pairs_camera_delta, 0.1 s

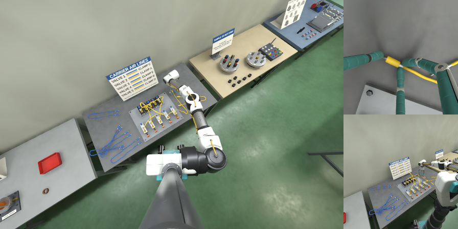R 14 -248 1302, -1 33 94, 42 86 -29, 30, tips 0 -44 199, 9 4 200, -9 5 200. Base. Head -2 69. Camera 1140, 0 -36 -93

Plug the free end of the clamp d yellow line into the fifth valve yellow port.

position x=+0 y=+0 z=+0 rotation rx=-0.1 ry=-0.1 rz=-0.1 grip=-15 thumb thumb_x=+0 thumb_y=-4 thumb_z=+2 index index_x=-10 index_y=-5 index_z=-3 middle middle_x=+8 middle_y=-4 middle_z=-2 | base forward=+0 left=+0 turn_left=+0.0
